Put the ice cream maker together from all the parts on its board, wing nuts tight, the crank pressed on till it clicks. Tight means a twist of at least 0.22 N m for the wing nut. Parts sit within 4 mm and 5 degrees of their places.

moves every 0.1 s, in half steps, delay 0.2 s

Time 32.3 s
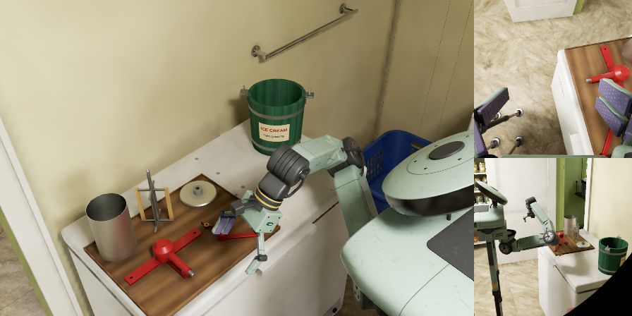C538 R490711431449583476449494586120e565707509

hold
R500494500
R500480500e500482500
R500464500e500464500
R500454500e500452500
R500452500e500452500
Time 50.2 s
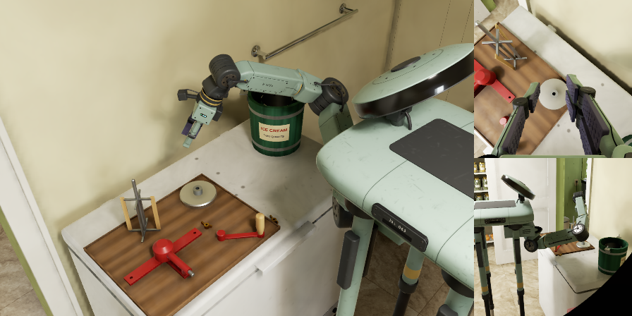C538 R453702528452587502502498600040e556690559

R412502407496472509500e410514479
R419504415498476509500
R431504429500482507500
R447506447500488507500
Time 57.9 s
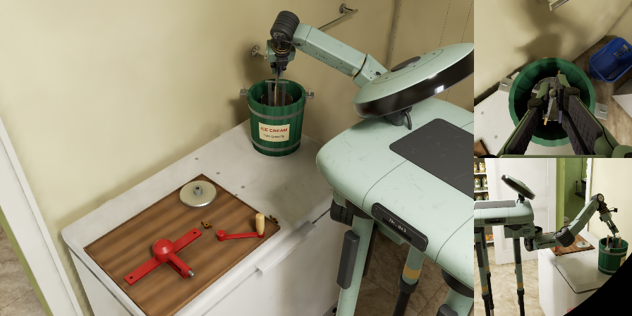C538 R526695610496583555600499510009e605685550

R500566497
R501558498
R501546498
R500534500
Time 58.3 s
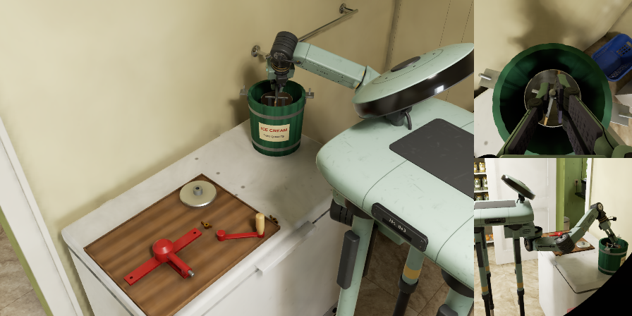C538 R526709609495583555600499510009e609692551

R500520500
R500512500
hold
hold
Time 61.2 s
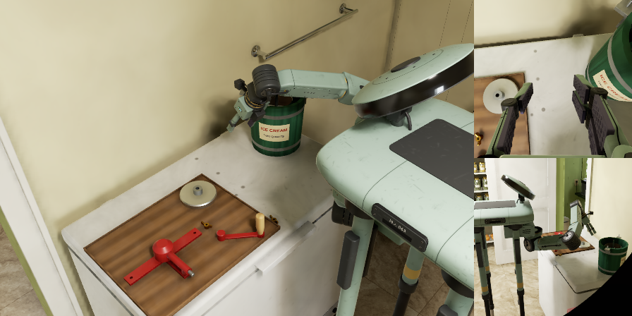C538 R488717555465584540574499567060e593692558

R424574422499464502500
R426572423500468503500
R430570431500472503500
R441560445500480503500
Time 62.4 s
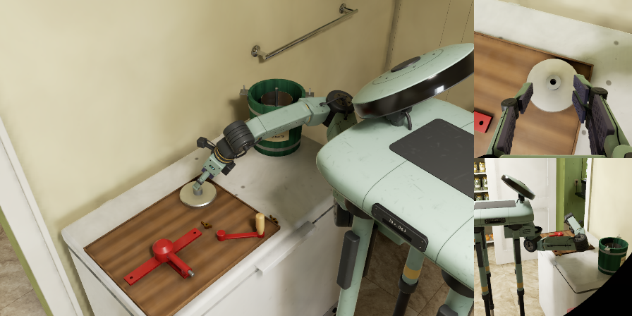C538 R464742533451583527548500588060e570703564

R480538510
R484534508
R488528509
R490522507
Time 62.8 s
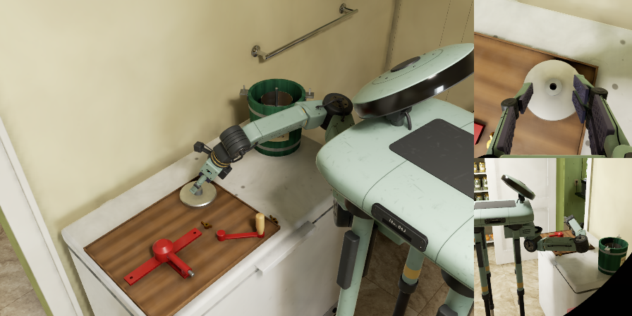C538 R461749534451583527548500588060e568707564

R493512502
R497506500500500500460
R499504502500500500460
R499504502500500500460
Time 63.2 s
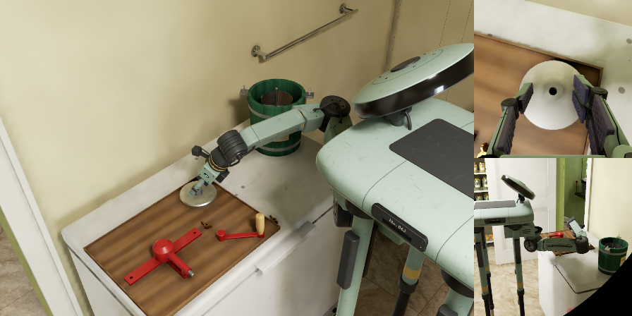C538 R459752535451583527548500588057e567708565

R499502502500500500460
R500500500500500500460
R500500500500500500463
hold
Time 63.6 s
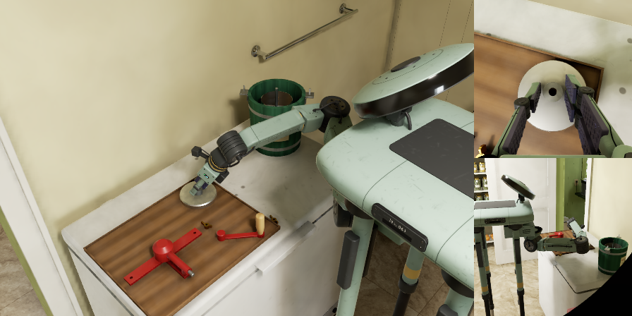C538 R459752536451583527548500588030e567709565

hold
R505478504
R511456511
R528436532500504500500
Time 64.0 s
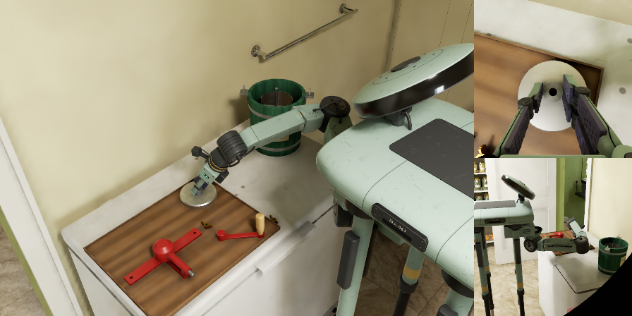C538 R460750536451583527548500588029e567708565

R548430549500508500500
R560424563498514499500
R563422569500518497500e561476489
R564418571500522497500
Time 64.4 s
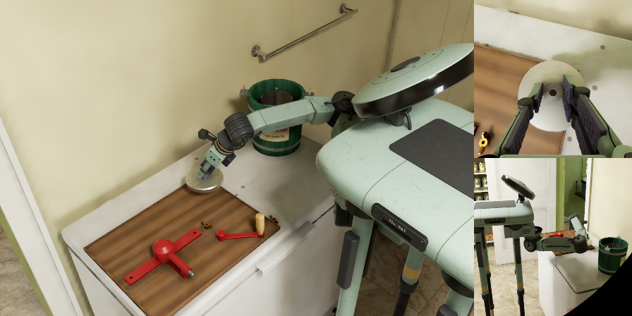C538 R468737545453584529553500585029e578703563

R565416570500524497500
R565414570500528497500
R560410569501528498500
R559408568501530498500
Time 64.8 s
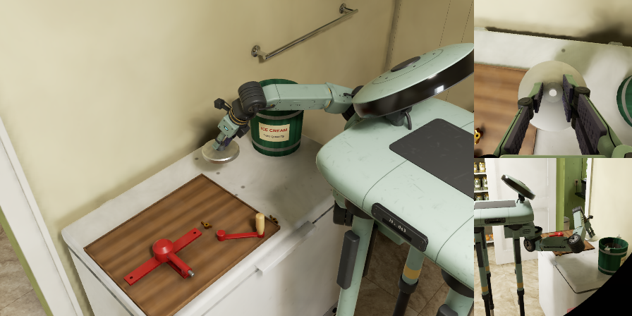C538 R483717561461585536568500573029e589696560

R560406569501530498500
R562412573503530500500
R566422576502530501500
R572440580502528501500e529482482
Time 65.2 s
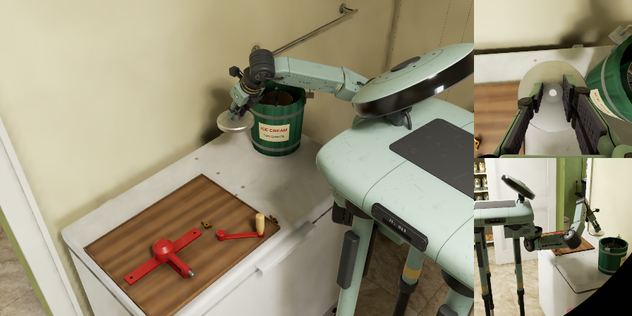C538 R496699576470585544582499557029e595687555

R580456586502528501500e532494484
R585476590502526501500
R588490593504524501500
R579504581504518501500
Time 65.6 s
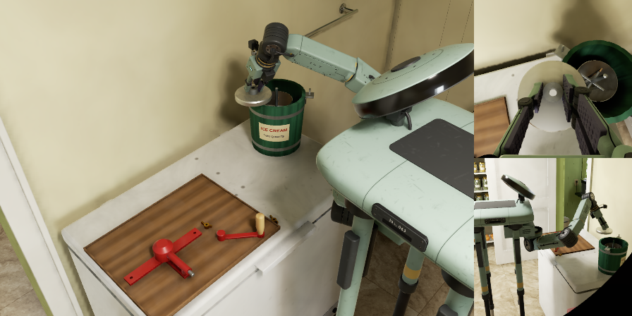C538 R513691594478584549591500540030e602685551

R569512571503516502500
R548516549502510501500
R530518530501506498500
R513512513
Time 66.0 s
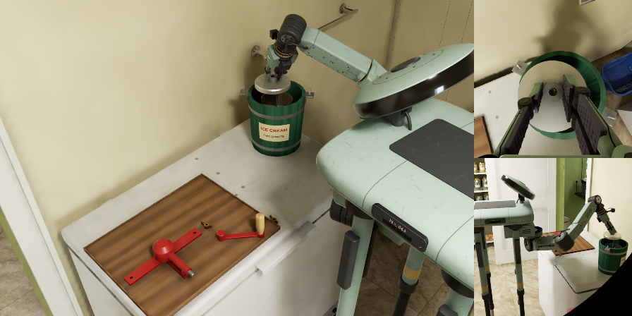C538 R525693607482583552595500532029e609688549

R503504502500502500500
hold
hold
R499514502498500499500
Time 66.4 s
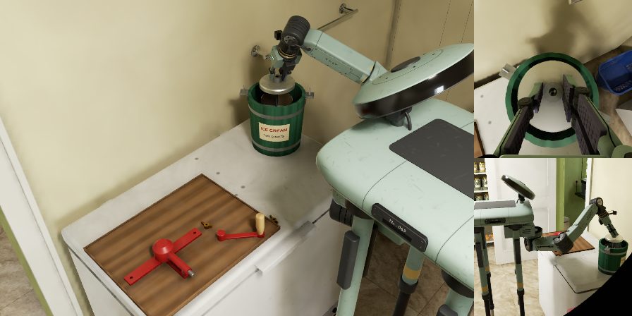C538 R527695608483583553595500530029e610689549

R499528502496500499500
R499538502
R500538500
R501540498
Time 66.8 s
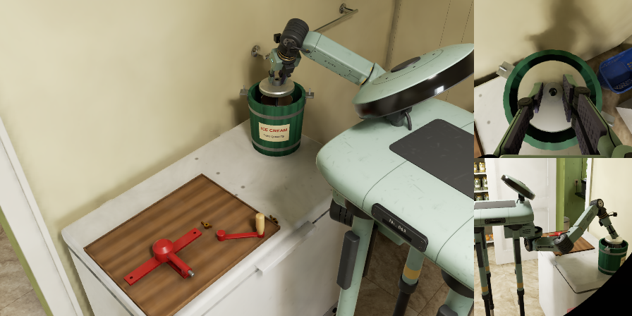C538 R526701609484584551595500530029e611691550

R501540498
R500536500e506524505
R500530500
R500522497
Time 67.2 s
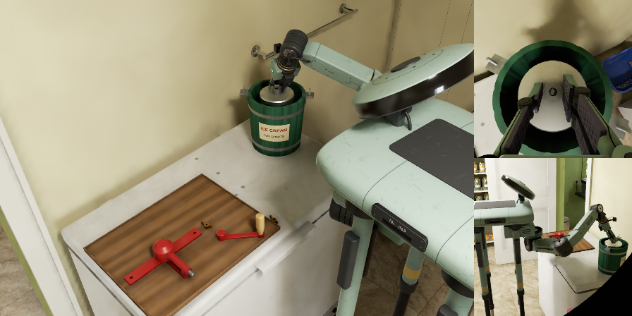C538 R526708609484584551595500530029e613696550

R501512498
hold
R500502500
R500500500
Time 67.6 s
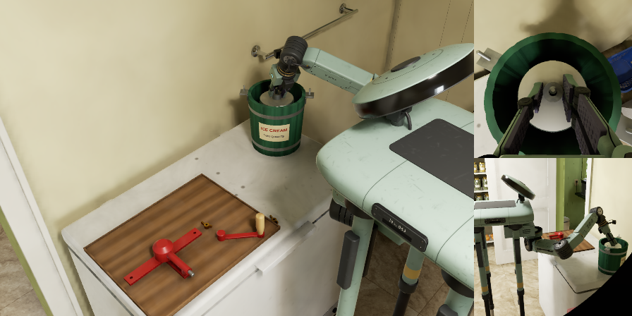C538 R526711609484584551595500530029e614698551

hold
R500500500500500500522
R500498500
hold
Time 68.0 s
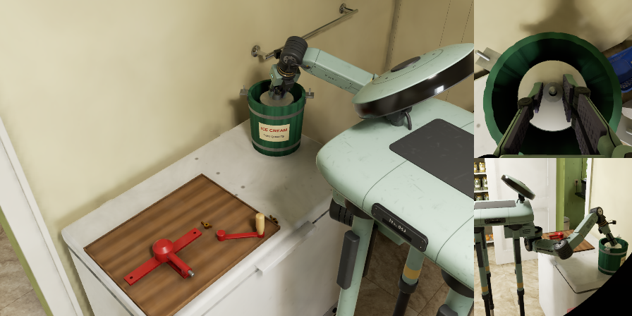C538 R526711609484584551595500530030e614698551

R500498500
hold
hold
hold
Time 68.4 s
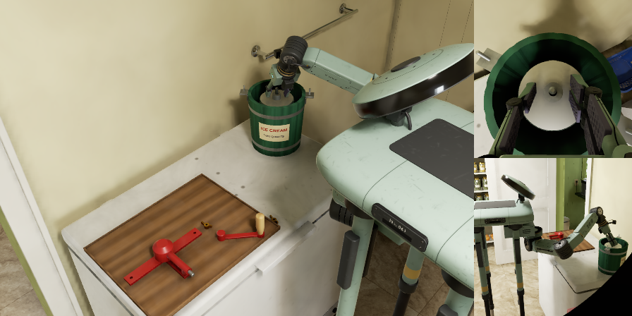C538 R526711609484584551595500530052e614698551

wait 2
R504476488
R505452476500500500536
R498444460
R483454447
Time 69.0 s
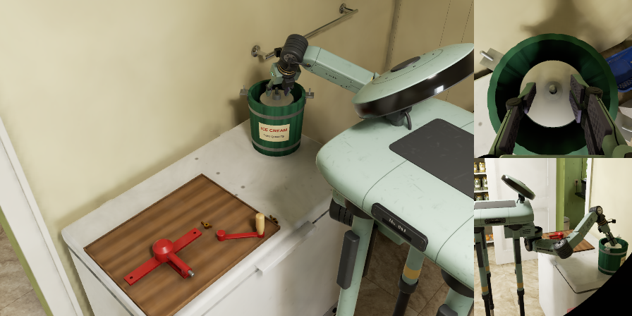C538 R527706606484584551595500530052e614695550

R462464425
R445472405
R432484392
R426498396498498499500e446466511
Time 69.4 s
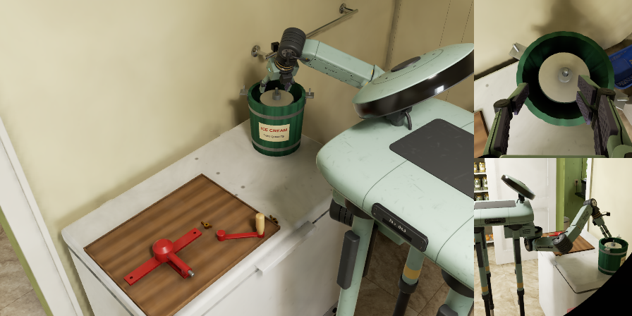C538 R520698591484584551595500530081e610687549

R421516399495496496500e435472516
R419528402491492496500e427476517
R419538408488490496500e427482517
R419542408487490497500e424488517
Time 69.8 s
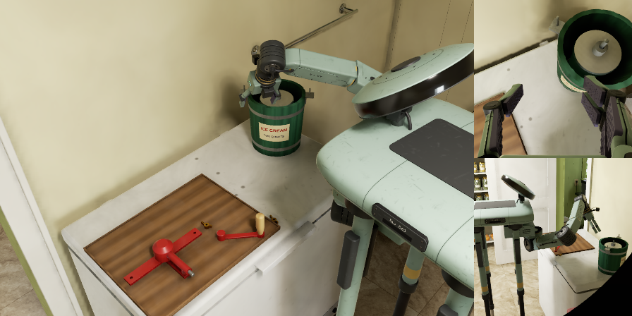C538 R504700570484586549595499533088e597681551

R421548406486488499500e422494516
R422546408486486499500e423500514
R423546403486484499500e419502514
R424544402486484499500
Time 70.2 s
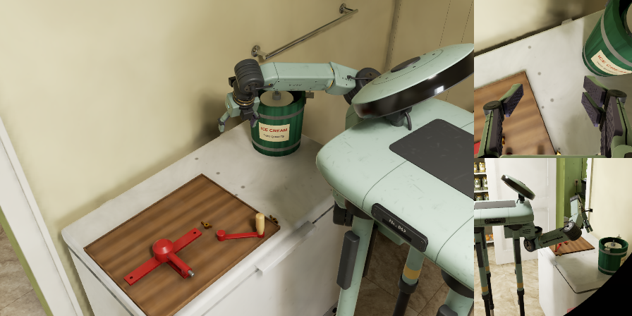C538 R488709550482590540592500540088e581679554

R427540401484484498500
R428540397484482495500
R431538396483482489500
R431536396483482487500e387510484
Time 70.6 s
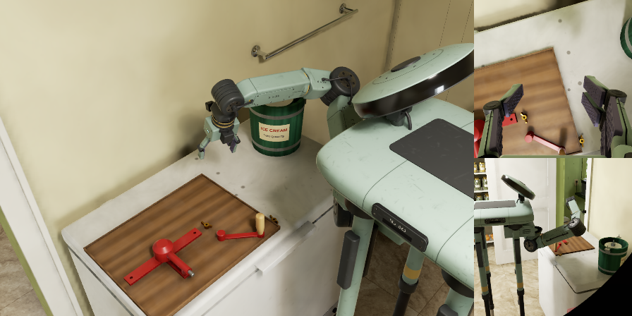C538 R473718530481594528586503550088e562678555

R432536395482484484500e381514477
R434536396483484482500e385516470
R435534397484484485500e388518462
R435536397484486488500
